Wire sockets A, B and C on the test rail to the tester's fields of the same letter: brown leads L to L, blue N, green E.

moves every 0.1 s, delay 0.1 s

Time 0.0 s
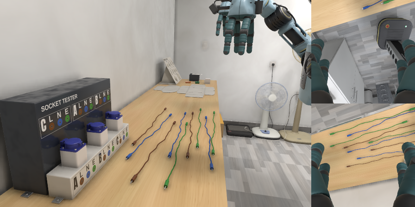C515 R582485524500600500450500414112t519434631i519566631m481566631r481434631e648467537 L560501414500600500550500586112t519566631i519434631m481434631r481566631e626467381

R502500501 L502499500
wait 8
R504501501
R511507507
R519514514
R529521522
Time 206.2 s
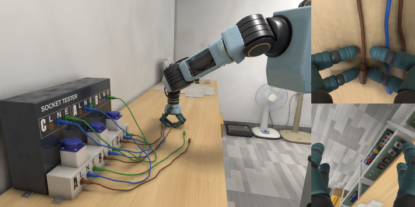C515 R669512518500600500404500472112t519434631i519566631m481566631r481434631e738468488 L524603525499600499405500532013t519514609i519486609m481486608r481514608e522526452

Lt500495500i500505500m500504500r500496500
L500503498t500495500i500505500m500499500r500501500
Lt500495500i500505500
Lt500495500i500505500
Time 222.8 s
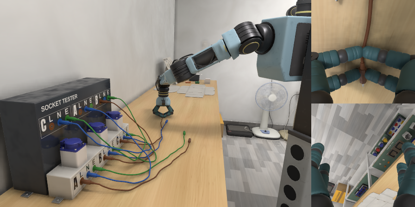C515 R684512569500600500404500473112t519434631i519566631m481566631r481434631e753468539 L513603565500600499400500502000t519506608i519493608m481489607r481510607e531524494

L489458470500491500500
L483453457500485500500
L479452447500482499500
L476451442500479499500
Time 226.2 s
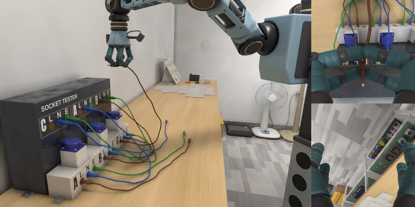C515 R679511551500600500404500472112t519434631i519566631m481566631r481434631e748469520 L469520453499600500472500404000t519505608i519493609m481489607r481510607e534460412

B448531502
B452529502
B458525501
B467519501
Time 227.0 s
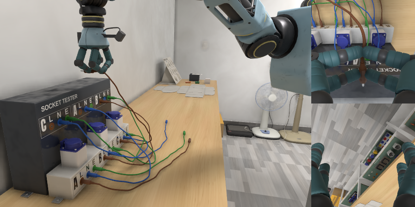C515 R669511512500600500404500472112t519434631i519566631m481566631r481434631e738469484 L459520413500600501473501404000t519505608i519493609m481489607r481510607e525460374

hold
hold
hold
hold
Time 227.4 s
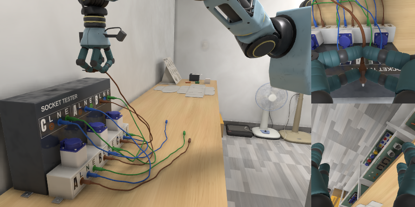C515 R669512515500600500404500472112t519434631i519566631m481566631r481434631e738468484 L459520416500600500473500404000t519505608i519493609m481489607r481510607e525461375

hold
hold
hold
hold
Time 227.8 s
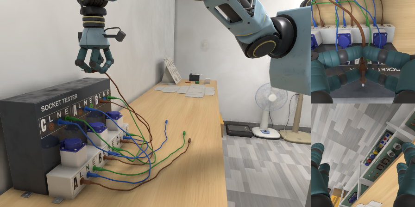C515 R669511514500600500404500472112t519434631i519566631m481566631r481434631e738468484 L459520415500600500473500404000t519505608i519493609m481489607r481510607e525461375

hold
hold
R501503499 L501502499
R501510499e500509500 L501509499e500509500
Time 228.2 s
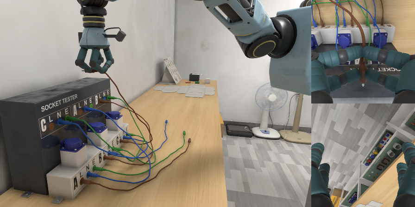C515 R669511514500600500404500472112t519434631i519566631m481566631r481434631e738468484 L459520415500600500473500404000t519505608i519493609m481489607r481510607e525461375

R501518499e500518500 L501518500e500518500
R501526499e500526500 L501526499e500525500
R501530500e501528500 L501529499e500528499
R502530500e501528500 L501528499e500527499
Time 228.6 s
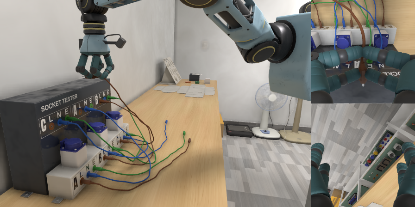C515 R669517514500600500404500472112t519434631i519566631m481566631r481434631e738473484 L459526415500600500473500404000t519505608i519493609m481489607r481510607e525466375

R502526499e500526500 L501526500e500526500
R501525499e500526500 L502524500e500525500
R501523499e500525500 L502523499e500525500
R501519499e499523500 L501518499e501523500
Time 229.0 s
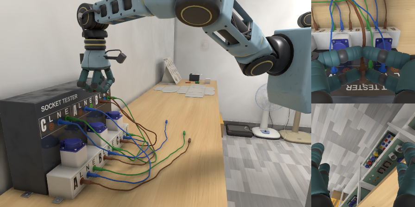C515 R669527514500600500404500472112t519434631i519566631m481566631r481434631e738483484 L459536415500600500473500404000t519505608i519493609m481489607r481510607e524475375

Re499515499 L501510499e501516500
hold
hold
hold
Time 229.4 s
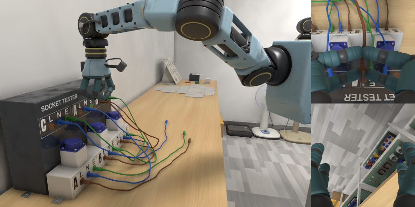C515 R669532514500600500404500472112t519434631i519566631m481566631r481434631e738489484 L459541415500600500473500404000t519505608i519493609m481489607r481510607e525481375

hold
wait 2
L498504489
L495509478
L491516463
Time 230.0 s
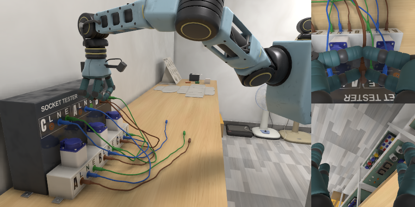C515 R669532514500600500404500472112t519434631i519566631m481566631r481434631e738489484 L459541414500600500473500404000t519505608i519493609m481489607r481510607e525481375

R501500499 L488521455
L483526454
L480529460
L479527474
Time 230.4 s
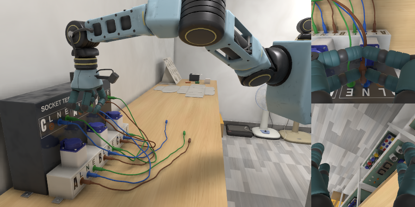C515 R669532514500600500404500472112t519434631i519566631m481566631r481434631e738489484 L454548400500600501473501404000t519505608i519493609m481489607r481510607e525485372

L482523488
L489514497
hold
hold
